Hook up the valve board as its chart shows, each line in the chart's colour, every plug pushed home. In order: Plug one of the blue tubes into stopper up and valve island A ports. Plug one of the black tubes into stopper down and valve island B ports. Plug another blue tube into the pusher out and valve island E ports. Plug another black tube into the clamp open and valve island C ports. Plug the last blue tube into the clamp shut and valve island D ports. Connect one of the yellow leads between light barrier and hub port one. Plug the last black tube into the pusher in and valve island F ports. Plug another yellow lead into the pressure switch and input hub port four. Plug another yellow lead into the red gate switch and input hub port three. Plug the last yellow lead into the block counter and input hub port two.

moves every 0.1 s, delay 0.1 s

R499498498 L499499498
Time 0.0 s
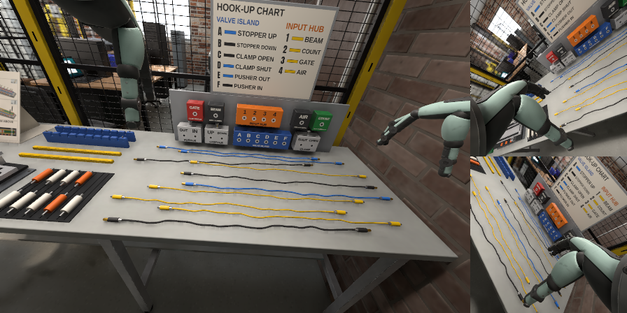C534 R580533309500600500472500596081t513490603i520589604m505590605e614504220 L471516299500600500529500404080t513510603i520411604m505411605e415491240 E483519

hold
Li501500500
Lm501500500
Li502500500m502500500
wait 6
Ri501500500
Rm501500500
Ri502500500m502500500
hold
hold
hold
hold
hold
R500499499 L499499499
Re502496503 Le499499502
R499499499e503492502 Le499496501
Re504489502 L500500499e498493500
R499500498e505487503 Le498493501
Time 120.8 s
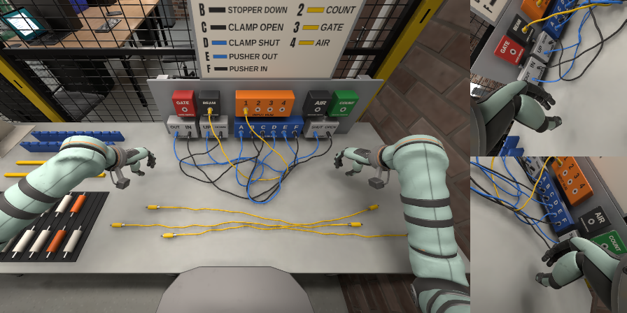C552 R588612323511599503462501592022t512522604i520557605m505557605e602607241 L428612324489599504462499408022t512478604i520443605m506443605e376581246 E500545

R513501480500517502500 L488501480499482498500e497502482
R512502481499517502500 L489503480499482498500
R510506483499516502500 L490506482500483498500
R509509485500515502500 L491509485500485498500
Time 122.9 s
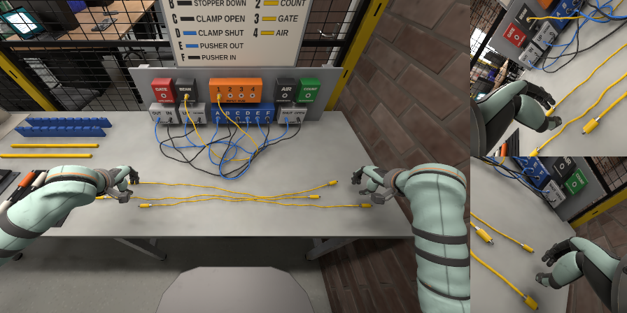C552 R596616311505600500501500600022t512522604i520557605m505557605e598611227 L420616312495600500504500400022t512478604i520443605m506443605e373584234 E500545

B487486500
hold
hold
hold
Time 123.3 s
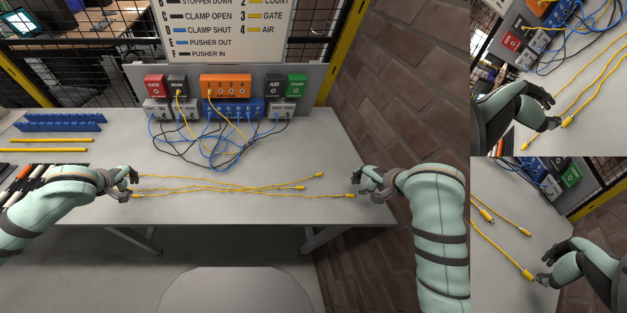C551 R595616311505600500501500600022t512522604i520557605m505557605e598611228 L420615312495600500504500400022t512478604i520443605m506443605e372583235 E500545

hold
hold
hold
hold
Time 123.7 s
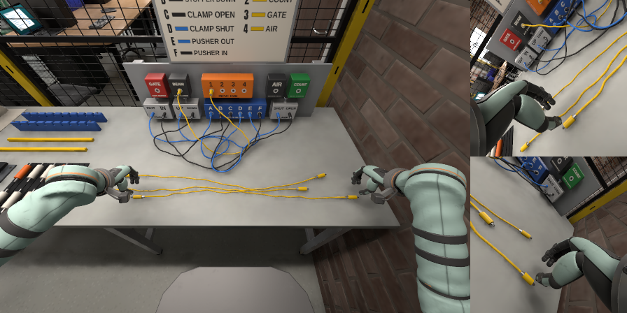C552 R596616310505600499501501600022t512522604i520557605m505557605e600611226 L421616311495600500504500400022t512478604i520443605m506443605e374583233 E500545

L499499500
hold
hold
hold
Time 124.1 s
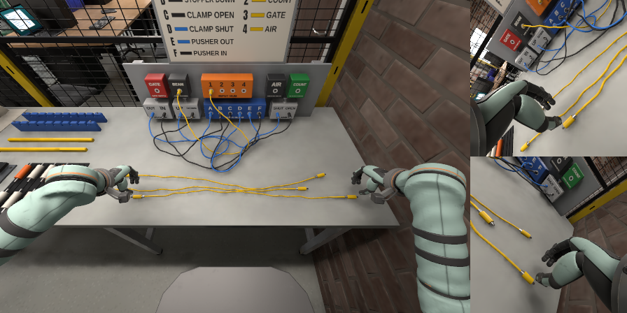C552 R596616310505600499501501600022t512522604i520557605m505557605e600611226 L420616311495600500504500400022t512478604i520443605m506443605e374583233 E500545

hold
hold
hold
hold
Re496502502
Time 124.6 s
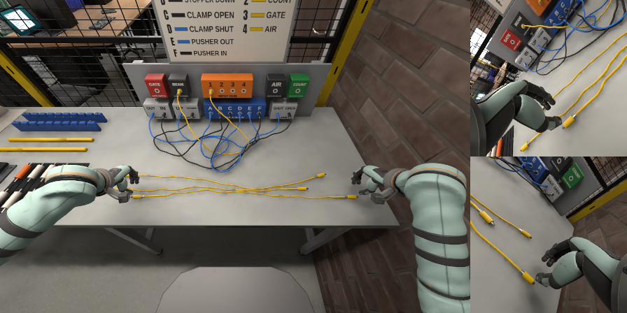C552 R596616310505600499501501600022t512522604i520557605m505557605e599611226 L420616311495600500504500400022t512478604i520443605m506443605e374583233 E500545

Re486508505
Re478512509
Re482509508
hold
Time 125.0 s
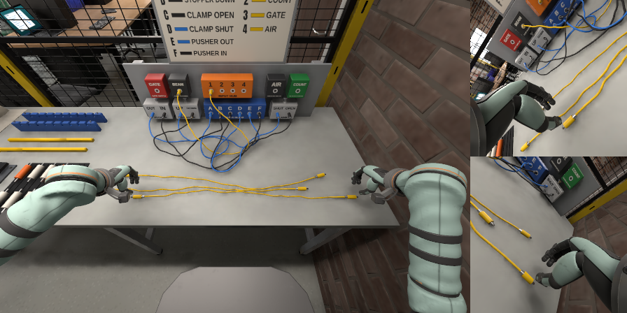C552 R596616310505600499501500600022t512522604i520557605m505557605e594614228 L420616311495600500504500400022t512478604i520443605m506443605e374583233 E500545

hold
hold
R500508498 L501507497
R498517498 L502516496500499500500
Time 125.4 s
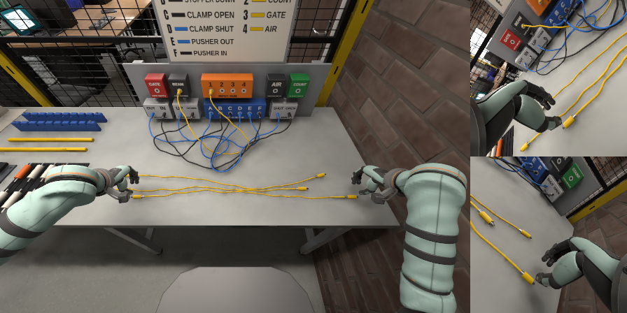C552 R596616310505600499501501600022t512522604i520557605m505557605e592615229 L420616311495600500504500400022t512478604i520443605m506443605e374583233 E500545

R498520498 L502520496
R499520498501499500500 L501521497
R499519498 L501519498500499500500
R499516498e490504492 L501515498
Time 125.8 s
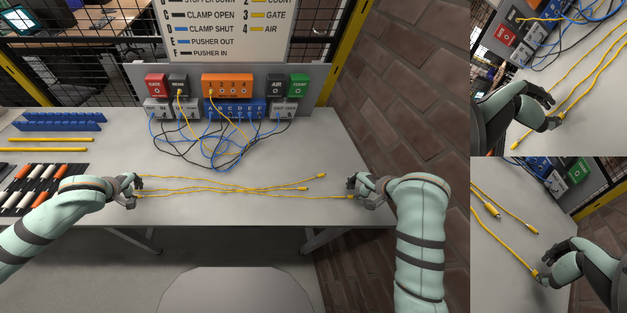C552 R595624310505600500501500600022t512522604i520557605m505557605e588617224 L421625310495600499505500400022t512478604i520443605m506443605e376588230 E500545

R499511499 L501511498
R500508499 L500508499
L500503499
R500500499
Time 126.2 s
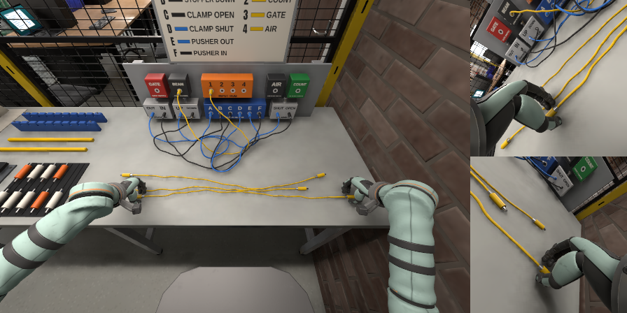C552 R595631310505600500500500600022t512522604i520557605m505557605e585618221 L421630310495600499506500400022t512478604i520443605m506443605e378591229 E500545

L501500499
Li500501500
Rt500502500i500497500m500498500 Lt500497500i500502500m500503500
Rt500504500i500495500m500495500 Lt500495500i500504500m500505500
hold
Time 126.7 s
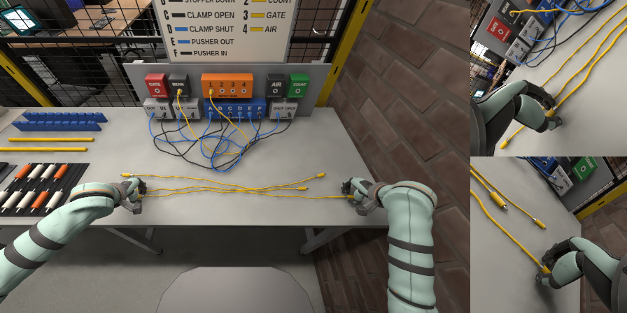C552 R595631310505600500500500600021t512523604i520557605m505556605e585618222 L421631310495600500506500400021t512478604i520443605m506444605e378591229 E500545

Rt500504500i500494500m500495500 Lt500495500i500505500m500505500
Rt500504500i500494499m500495500 Lt500495500i500505500m500505500
Ri500493499m500495500 Li500505500m500505500
Rt500502500i499493499m500497500 Lt500499500i500506500m500501500
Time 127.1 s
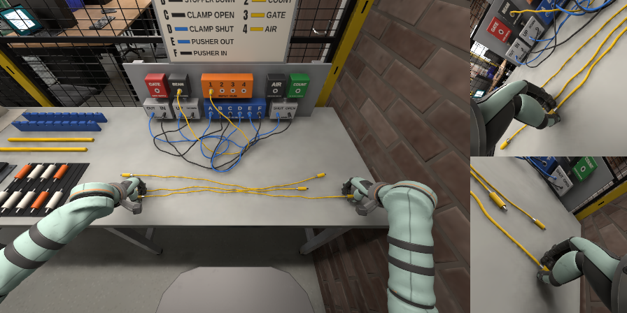C552 R595631310505600500501500600011t513527604i521552606m505550605e585618222 L421630310495600500506500400012t512472605i520446606m506450606e378591229 E500545

Rt500499500m500501500 Lt500501500i500507500
Rt501500500i500499500m500499499 Li500507499
Rt501507498i499498499m500495498 Li499508499
Rt502515496i499495498m499491497 Lt500498499m500501499
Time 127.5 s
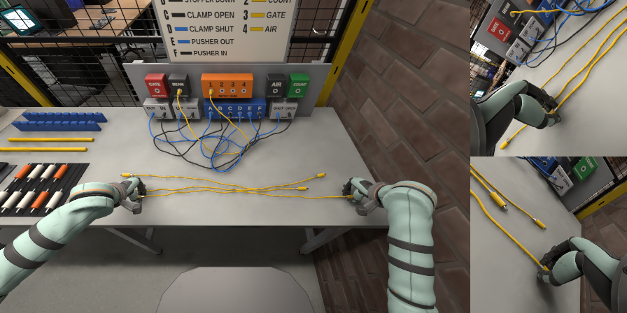C552 R595631310505600500500500600009t513527604i520548605m505550605e585618222 L421630310495600500506500400010t512473605i521451606m506450606e378591229 E500545

Rt502520493i498492497m499490496 Lt501490497i499505498m499505498
Rt502519493 Lt502483495i498507497m499508497
Rt502519493i498492497m500490495 Lt502479493i498509496m499509496
R500498500 L500499499t502481493i497510496
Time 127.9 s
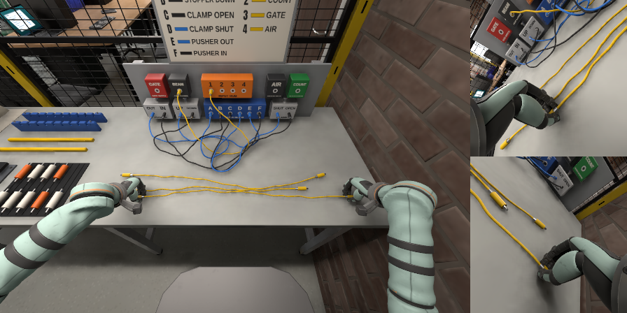C552 R595631310505600500500500600006t513529604i520547605m505549605e585618222 L421630310495600500506500400006t513471604i520453606m505451605e378591229 E500545

R498492500500499500500 L501493499500502500500t502481493m500509496
R495483502500496500500i499491497 L502484501500504500500
R490476505500492500500 L502476505500507500500i498511496
R485471508500489500500 L503471508500511500500
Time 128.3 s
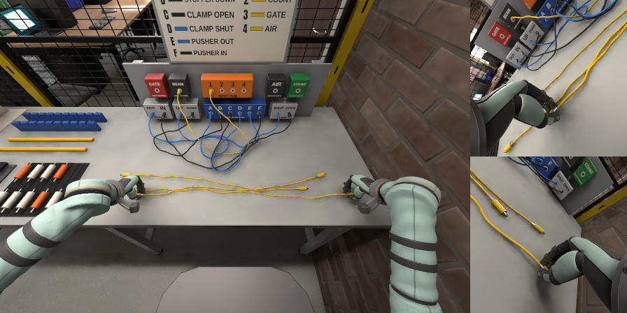C552 R593626310505600500496500600006t513529604i520547605m506549605e587617223 L422626311495600500501500400006t512471604i519453606m506451605e377589230 E500545

R479469512500485500500 L504469512500515500500
R475470516500483500500e513490533 L504469516500518500500
R476474516500483501500e510490533 L503473516500517500500
R479479513500485501500e508490527 L502478513500514500500
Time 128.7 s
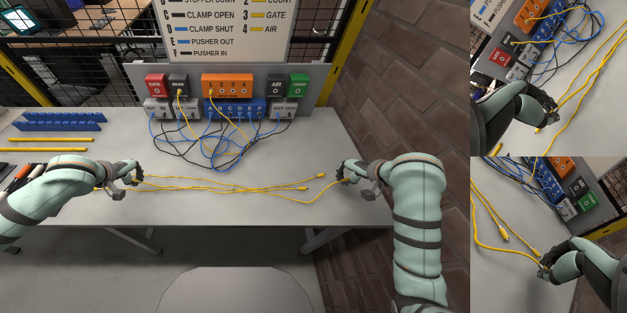C552 R583614317506600501473500596006t513529604i520547605m507549605e593614235 L423614317495600501478500403006t512471604i520453606m506451605e373580237 E500545

R488487507500491500500 L501487507500508500500
R497494501 L500495501
hold
L500498499501500499500
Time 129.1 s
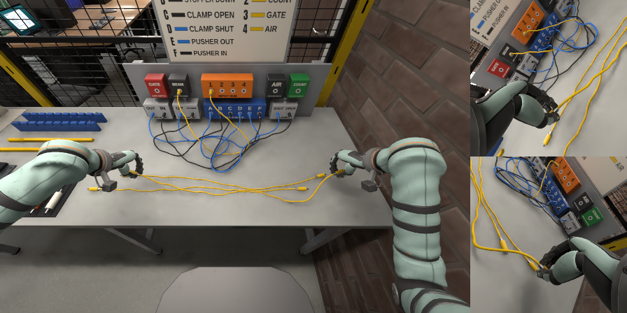C552 R579609319505600502463501593006t513529604i520547605m507549605e596611242 L424610320495600501468499405006t512471604i520453606m506451605e372575241 E500545

hold
L500499499500500500500
hold
R500499499
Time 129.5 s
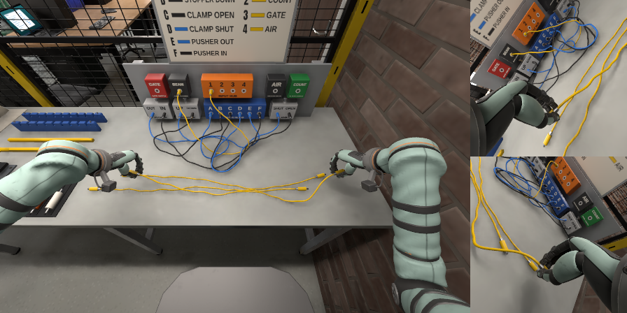C552 R579609320505600502463500593006t513529604i520547605m507549605e596611242 L424609320495600502468500405006t512471604i520453606m506451605e371576240 E500545

L501499499
L502499499
R500499499
hold
hold
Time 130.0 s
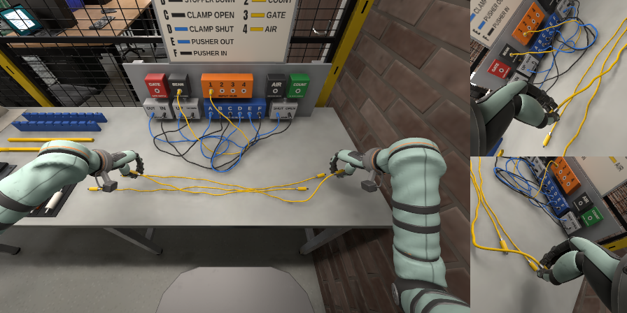C552 R579609320505600502463500593006t513529604i520547605m507549605e596611242 L424610320495600502468500405006t512471604i520453606m506451605e372576241 E500545

B501500500
B509497500
B522493500
R502502503 B536489500
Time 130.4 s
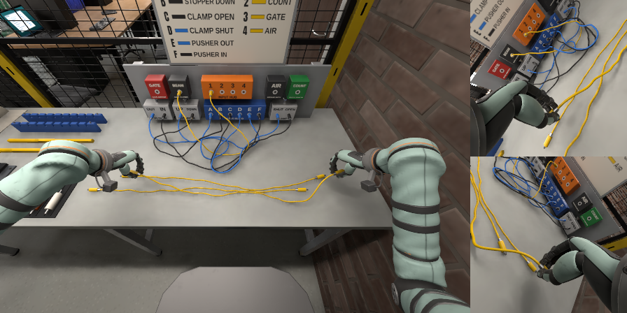C551 R579609321505600502463500593006t513529604i520547605m507549605e596611243 L424609321496600502468501405006t512471604i520453606m506451605e372576242 E500545

B546486500
B550484500
B546485500
B537488500
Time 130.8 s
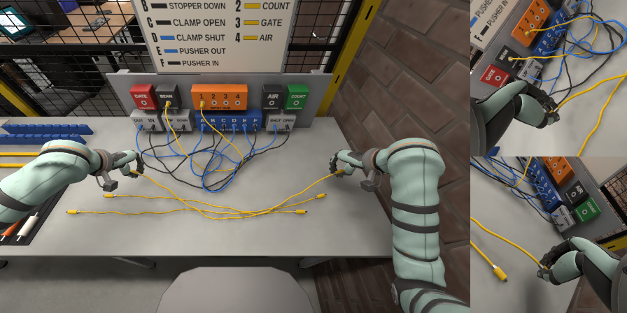C552 R579610319505600501463501593006t513529604i520547605m507549605e594611238 L424610319495600501468500405006t512471604i520453606m506451605e371576237 E500545

B524493500
hold
hold
hold
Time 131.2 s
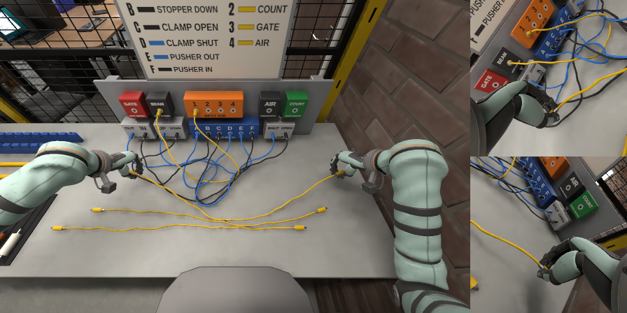C552 R579610318505600501463500593006t513529604i520547605m507549605e595611240 L424609318495600502468500405006t512471604i520453606m506451605e371575238 E500545

hold
hold
hold
hold
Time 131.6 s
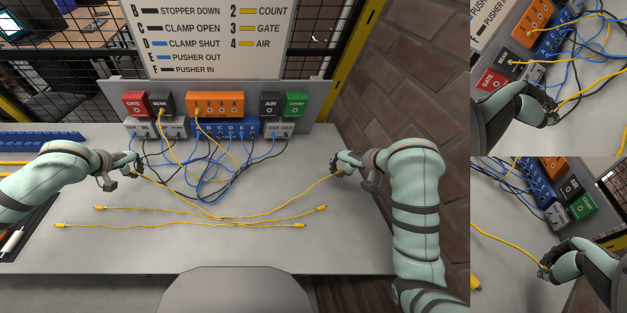C552 R579610320505600502463500593006t513529604i520547605m507549605e595611242 L424610320495600502468500405006t512471604i520453606m506451605e372576241 E500545

hold
hold
hold
hold
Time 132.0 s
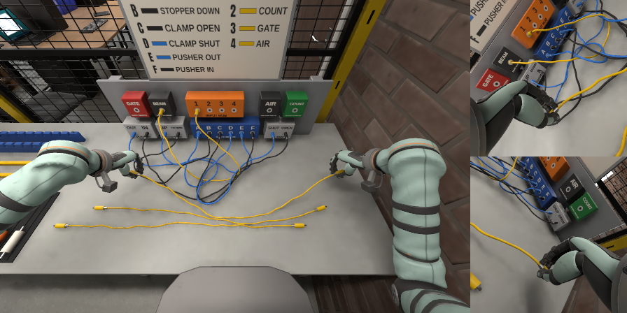C552 R579610319505600502463500593006t513529604i520547605m507549605e596611242 L424610320495600502468500405006t512471604i520453606m506451605e372576241 E500545

R498489503500498500500 L504489503500502500500
R494478508500495500500 L509479506501505499500
R490474516500492500500 L516475512502509498500
R486473522500488501500e504482537 L523474518502513497500
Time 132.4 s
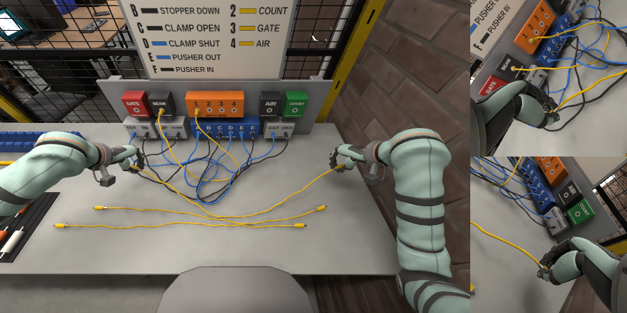C552 R577604322505600502458501591006t513529604i520547605m507549605e598608246 L427604322496600503463501407006t512471604i520453606m506451605e371574244 E500545

R482475526500486501500 L529476522502516497500
R479477528501485500500 L533479523503517496500
R477480525501484500500 L537482521504518496500
R475483521501484501500e485486531 L540484519504518496500e525510535
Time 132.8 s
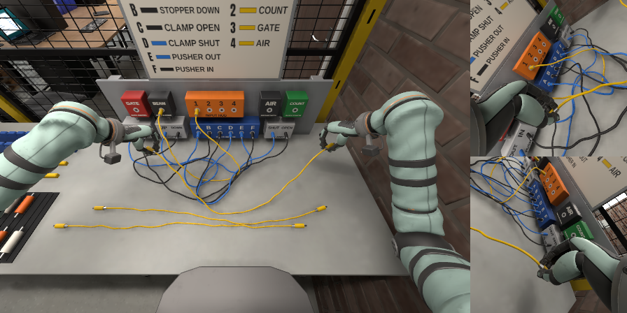C552 R569594334505600503439501580006t513529604i520547605m507549605e599599263 L440595332502600506442507419006t512471604i520453606m506451605e376573257 E500545

R474485518501484501500e482488528 L542486516503518496500e528511534
R473487516501484501500e482488525 L543488514503517496500
R472489514501485501500e481489523 L545490513504517496500
R471491512501485501500e480490521 L546492511504518496500
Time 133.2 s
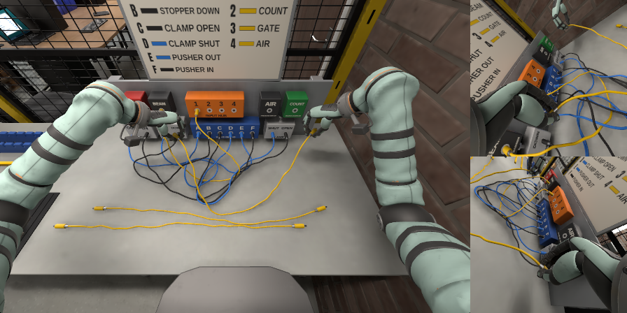C552 R557588343503600504422500562006t513529604i520547605m507549605e593593275 L459590340510599509422513438006t512471604i520453606m506451605e388576272 E500545

R471492510501484501500e480490520 L547493509503518496500
R470493509501484500500e478490519 L547493507503517496500
R470494509501485500500 L547495504504517497500
R470496509501485501500 L546497503504517497500
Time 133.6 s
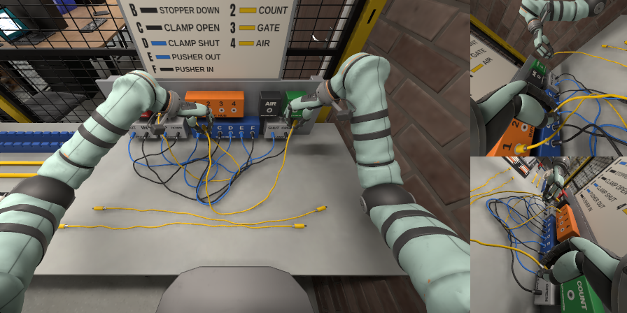C552 R544586348501600505409499542006t513529604i520547605m507549605e584588284 L480587344518598510410520462006t512471604i520453606m506451605e402578284 E500545

R473499511501486501500 L543499504503516496500
R477501514501488500500 L537502506502514496500
R485504516501492500500 L525506510502509498500
R492506516500496501500 L513507513502504499500
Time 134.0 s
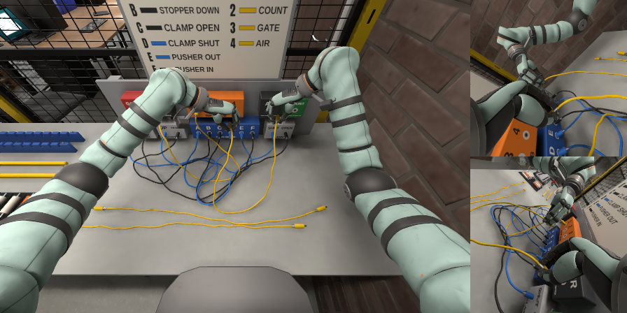C552 R533586354500600505403499523006t513529604i520547605m507549605e575583291 L498588346524597508404525485006t512471604i520453606m506451605e418578292 E500545

R496503509 L505504508501501499500
R499499502501500500500
hold
hold
